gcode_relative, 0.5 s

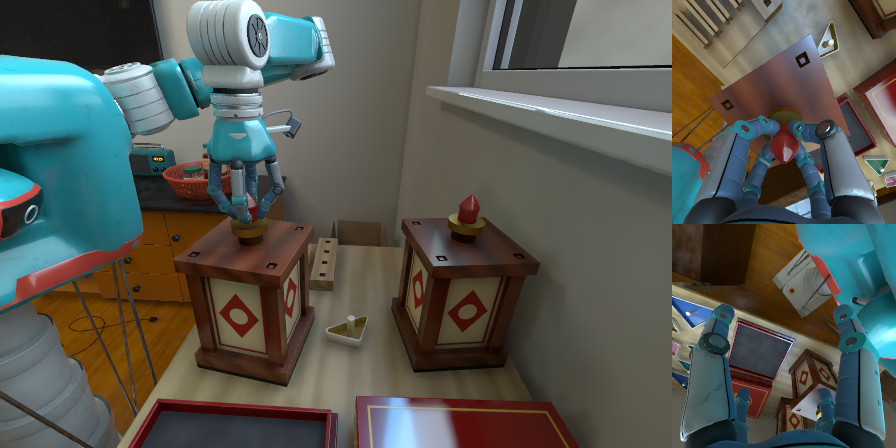R 245 -66 343, 0 0 -100, -9 100 0, 126, tips 0 -73 123, 72 0 123, 0 72 123, -72 0 123. L 331 237 247, 0 0 -100, 83 55 0, 19, tips 0 15 122, 16 0 122, 0 -17 122, -17 0 122. Base. Camera 646 -58 427, -45 78 -43, 86 51 2

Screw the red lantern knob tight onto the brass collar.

T2 G91 G1 X-0.4 Y0.4 Z-0.1 A0.0 B-0.2 C-57.0 S4.5
